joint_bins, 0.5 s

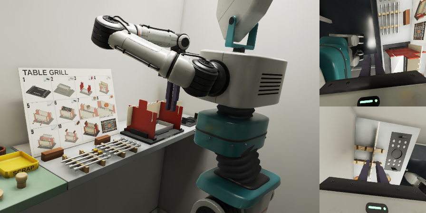R joints 96 26 -95 43 95 -93 -85, 628 -294 122, 0 0 -100, -98 -20 0, 24. L joints 112 36 -85 135 115 -90 21, 260 112 183, 0 0 -100, 98 20 0, 13. Torso joints 391. Base. Camera -397 847 397, 68 -70 -21, -69 -71 12

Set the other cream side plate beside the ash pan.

115 132 129 137 122 141 132 48 128 128 128 128 128 128 128 27 128 128 128 128
